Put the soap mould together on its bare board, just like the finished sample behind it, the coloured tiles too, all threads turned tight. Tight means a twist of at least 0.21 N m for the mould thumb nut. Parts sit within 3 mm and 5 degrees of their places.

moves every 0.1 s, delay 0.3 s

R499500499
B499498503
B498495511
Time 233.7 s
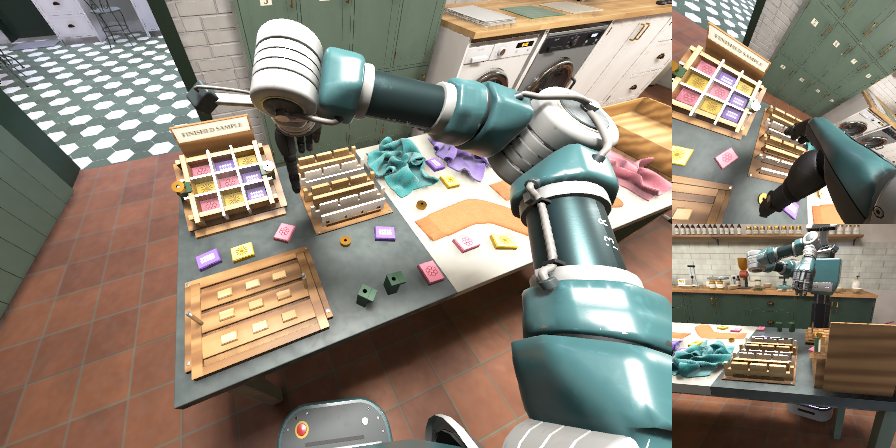C551 R478578348500600500489500599096t515488623i521606624m504606625r487607622l472604602e562548319

B496489523
R500499498 B495482535
B493476546
B492471556
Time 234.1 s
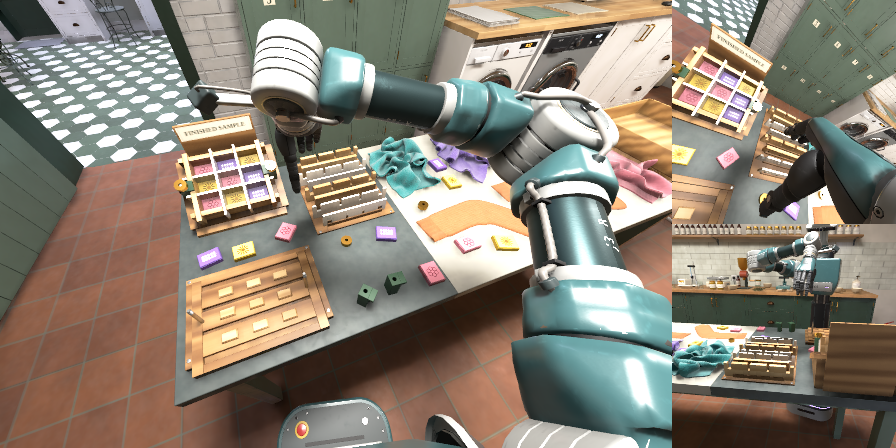C551 R478578348500600500489500599096t515488623i521606624m504606625r487607622l472604602e563548319

B490467565
B490464572
B489461577
B489459581
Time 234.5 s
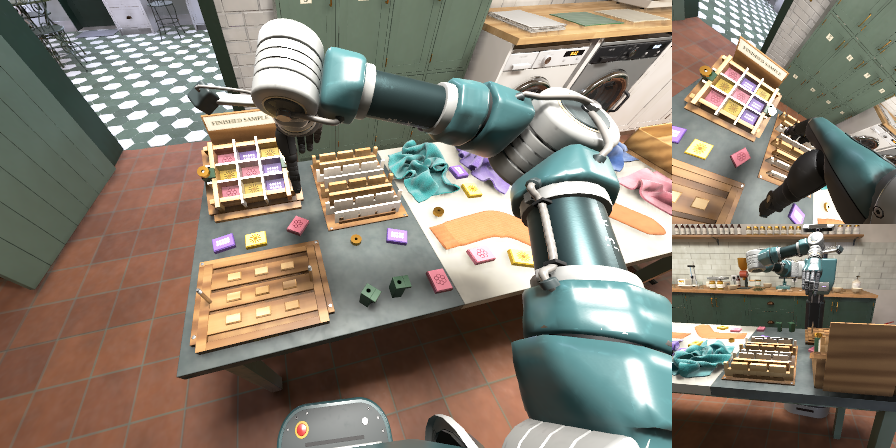C551 R478578348500600500489500599096t515488623i521606624m504606625r487607622l472604602e563548318

B489457584
B489457585
B489457584
B489459581
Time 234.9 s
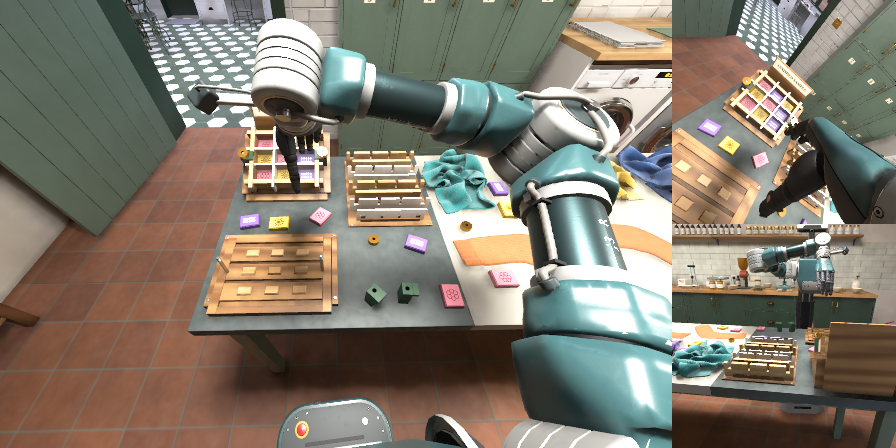C551 R478578348500600500489500599096t515488623i521606624m504606625r487607622l472604602e562548319

B490461576
B490465570
B491469562
B492473553
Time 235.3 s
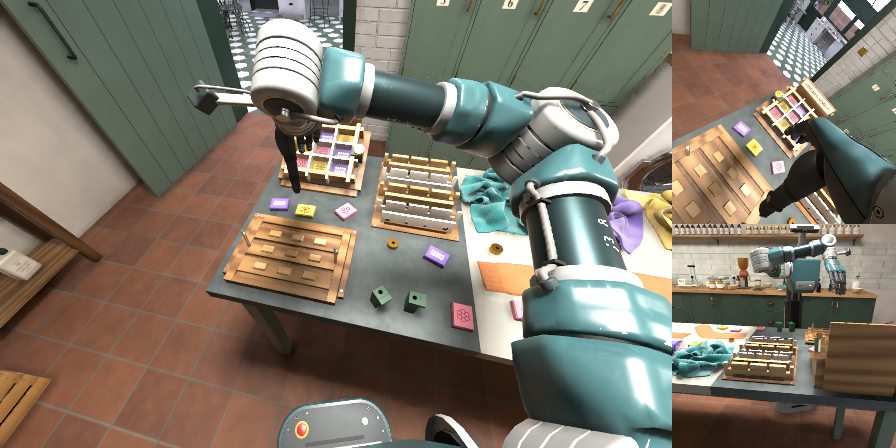C551 R478578348500600500489500599096t515488623i521606624m504606625r487607622l472604602e563548318

B493478543
B495484533
B497490521
hold
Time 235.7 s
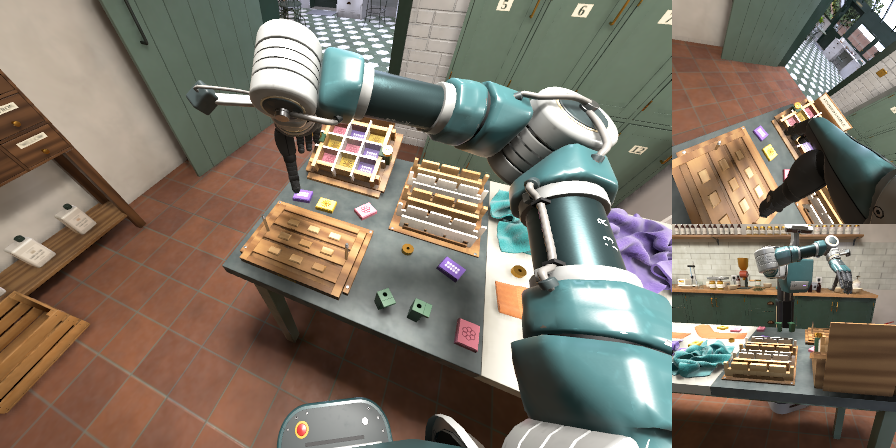C551 R477578348500600500489500599096t515488623i521606624m504606625r487607622l472604602e562548319

hold
hold
B500500501
Ri501500500r500492501l500499501
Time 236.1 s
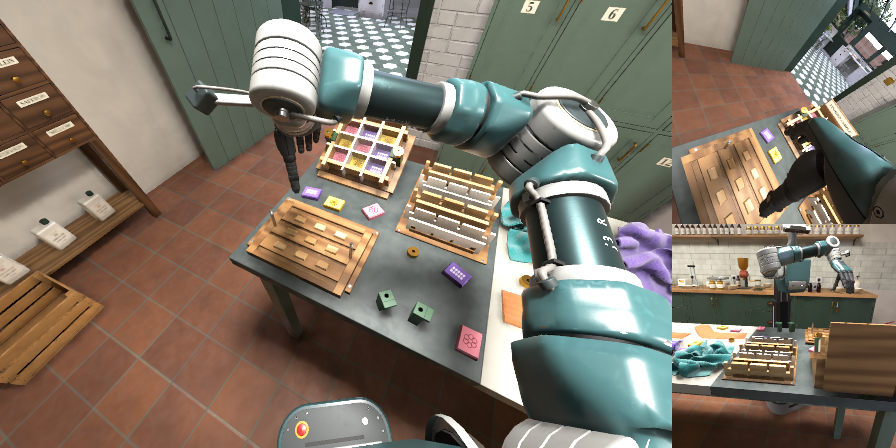C551 R477578348500600500489500599096t515488623i521606624m504606625r487607622l472604602e562548319

Ri502500500m501500500r500462496l502480507
Rm502500500r502437471l505448499
Ri502500500m502500500r502445450l507437472
Rr502471450l505456452
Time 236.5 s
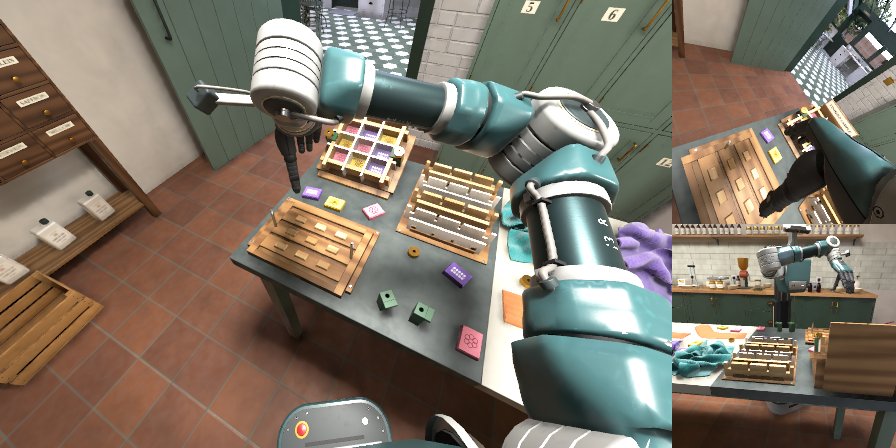C551 R478578348500600500489500599096t515488623i522605624m504606625r487583622l473593607e562548319

Rr501494474l502485459
Rl500500480
Rr501500498
Rl501500498
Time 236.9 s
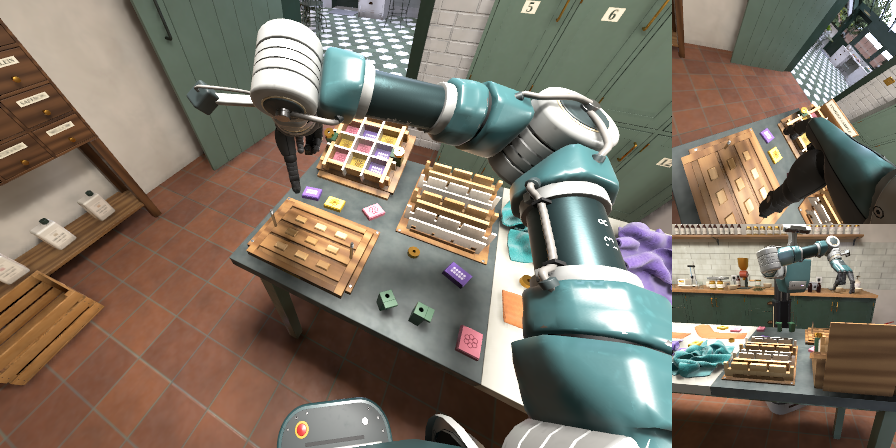C551 R478578348500600500489500599096t515488623i524605624m506606625r490540570l478539563e562548319

R499501498499500500500r500500498
R498502496498500502500r500500498
R498504493496500503500e506498498
R498505490494499504500e508496497
R497506487492499505500e509498497
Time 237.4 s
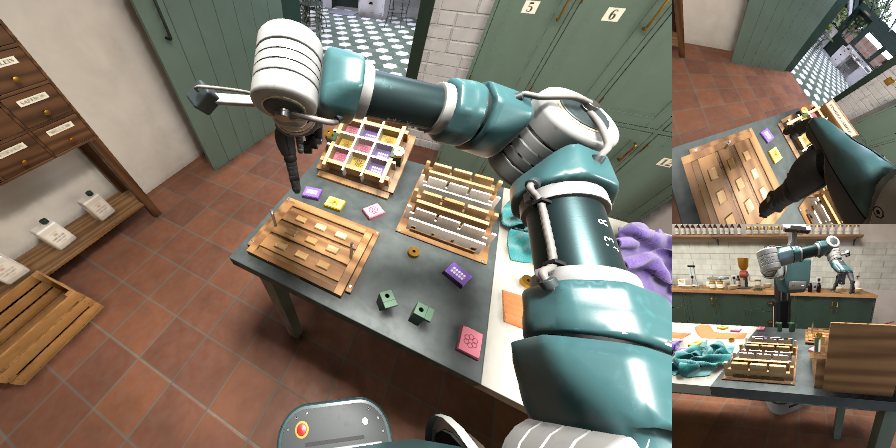C551 R478579347499600499489501599096t515488623i524605624m506606625r490540568l479539560e562549319

R496507485490500507500e509501497
R496507482487500509500e511500496
R496507479485501511500e515498494
R495506476484502512500e516496493
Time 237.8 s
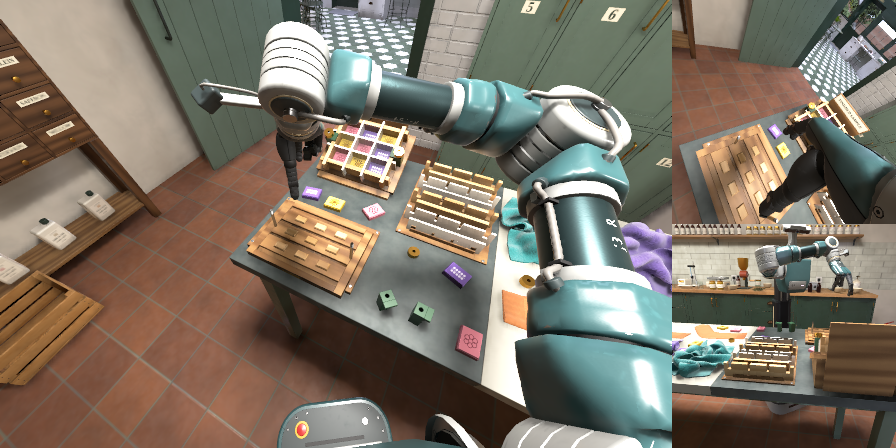C551 R476581342492599488488511599096t515488623i524605624m506606625r490540567l479539560e565548318

R494504474482503513500e516499493
R494500471479504514500e517498492
R494498470476506516500e520498490
R493493469475509517500e521497489
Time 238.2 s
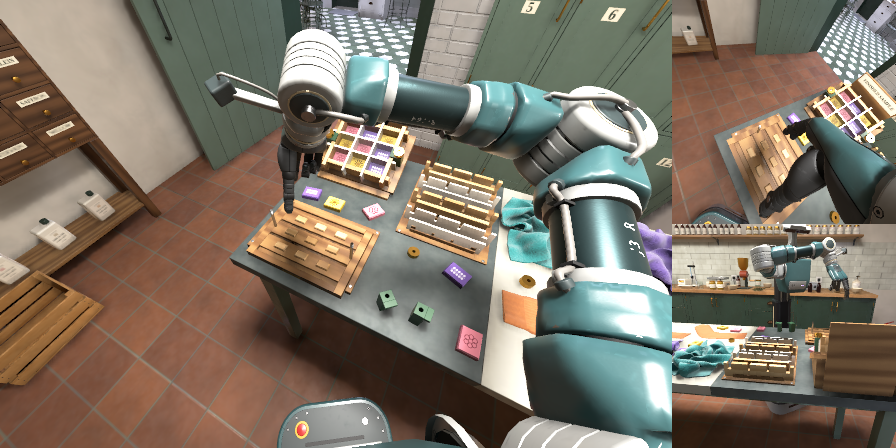C551 R474584334478593471487527595096t515488623i524605624m506606625r490540567l479539560e571546316

R493487470473511518500e522498488
R492481472470512519500e523499487
R493475476468515520500e522500486
R493470481466518521500e524500484
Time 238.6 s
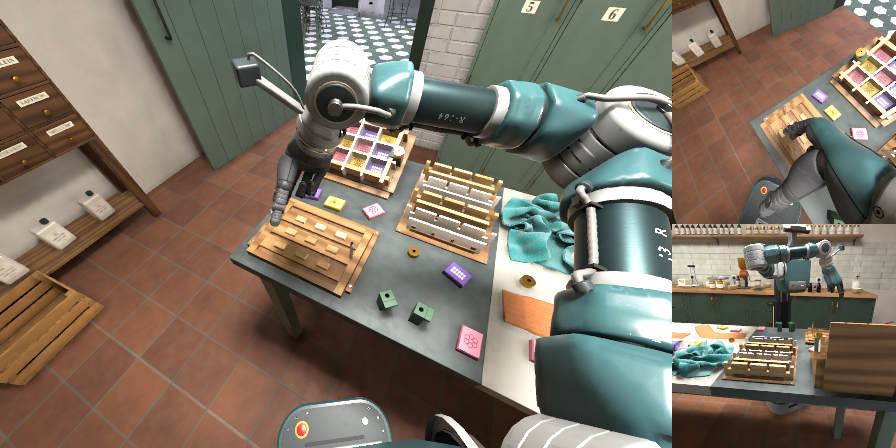C551 R471581321456572446487554583096t515488623i524605624m506606625r490540567l479539560e579545312

R495465487465520521500e525499482
R497461496463522521500e524502482
R501459505461524521500e525502480
R505459516460526521500e524501479
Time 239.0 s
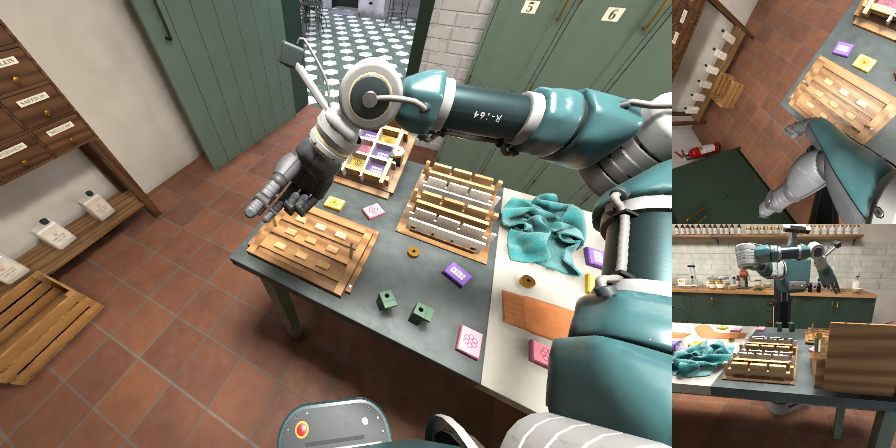C551 R467569312428527436482582555096t515488623i524605624m506606625r490540567l479539560e588544305

R511461525459528521500e525503477
R517466534458529521500e523505477
R525473540456530520500e522506476
R532481545455530520500e522507475
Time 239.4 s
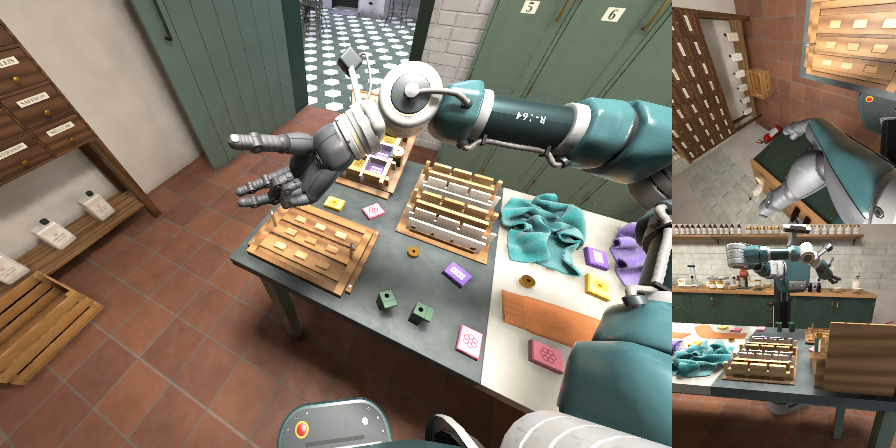C551 R468551317410475465468594514096t515488623i524605624m506606625r490540567l479539560e597544297

R538492547455531519500e520506475
R544504547455531518500e518506475
R549514543454531518500
R553525537454530517500
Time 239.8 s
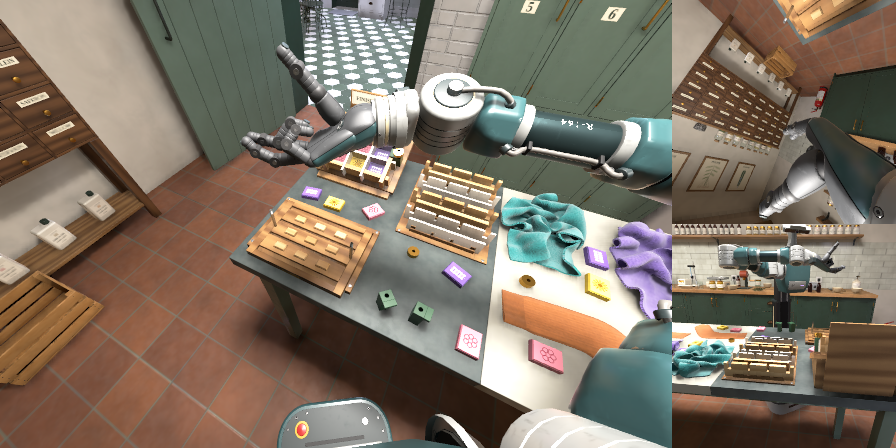C551 R481540339423448537438574475096t515488623i524605624m506606625r490540567l479539560e606546288

R554535529455529516500e516508473
R553542519455528516500
R550549509455527515500
R546551498457525514500
